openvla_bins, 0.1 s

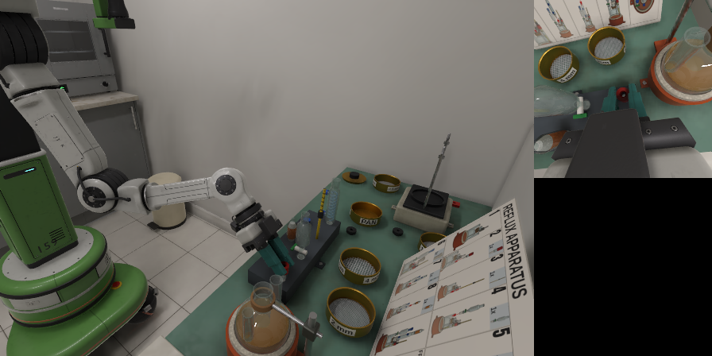R 37 200 624, 56 83 -3, -58 37 -73, 22. Base. Camera 553, 2 -88 -47

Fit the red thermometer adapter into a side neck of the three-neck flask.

129 118 123 128 128 128 0 128 128 128
